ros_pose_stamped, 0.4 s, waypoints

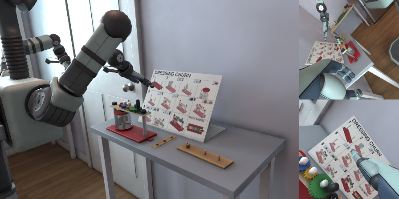R 473 -117 210, 5 1 -100, 100 0 5, 23, tips 50 85 64, 22 116 87, 4 124 91, -14 116 87. L 415 377 228, 1 0 -100, -17 99 -1, 25, tips 13 -20 104, 20 -58 105, 5 -58 105, -8 -34 55. Base. Camera -184 -902 469, 66 70 -27, 72 -69 -7
right_pose: {position: {x: 0.4727, y: -0.1174, z: 0.2102}, orientation: {x: 0.707, y: 0.707, z: 0.022, w: 0.016}}
right_gripper: {position: 0.0228}
right_thumb: {thumb_x: 0.0504, thumb_y: 0.0848, thumb_z: 0.0637}
right_index: {index_x: 0.0215, index_y: 0.1162, index_z: 0.0866}
right_middle: {middle_x: 0.0036, middle_y: 0.1241, middle_z: 0.0906}
right_ring: {ring_x: -0.0142, ring_y: 0.1159, ring_z: 0.0875}
left_pose: {position: {x: 0.4154, y: 0.3769, z: 0.2284}, orientation: {x: -0.084, y: 0.996, z: -0.002, w: 0.004}}
left_gripper: {position: 0.0249}
left_thumb: {thumb_x: 0.0128, thumb_y: -0.0204, thumb_z: 0.1045}
left_index: {index_x: 0.0199, index_y: -0.0577, index_z: 0.1051}
left_middle: {middle_x: 0.0051, middle_y: -0.0582, middle_z: 0.1054}
left_ring: {ring_x: -0.0082, ring_y: -0.0338, ring_z: 0.0553}
base: {forward: 0.0000, left: 0.0000, turn_left: 0.000}

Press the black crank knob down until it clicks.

right_pose: {position: {x: 0.4729, y: -0.1174, z: 0.2101}, orientation: {x: 0.707, y: 0.707, z: 0.022, w: 0.016}}
right_gripper: {position: 0.0000}
right_thumb: {thumb_x: 0.0181, thumb_y: 0.0374, thumb_z: 0.0681}
right_index: {index_x: 0.0143, index_y: 0.0441, index_z: 0.1064}
right_middle: {middle_x: 0.0050, middle_y: 0.0363, middle_z: 0.0630}
right_ring: {ring_x: -0.0083, ring_y: 0.0331, ring_z: 0.0591}
left_pose: {position: {x: 0.4156, y: 0.3769, z: 0.2283}, orientation: {x: -0.084, y: 0.996, z: -0.002, w: 0.005}}
left_gripper: {position: 0.0247}
left_thumb: {thumb_x: 0.0121, thumb_y: -0.0205, thumb_z: 0.1045}
left_index: {index_x: 0.0199, index_y: -0.0571, index_z: 0.1050}
left_ring: {ring_x: -0.0082, ring_y: -0.0334, ring_z: 0.0557}
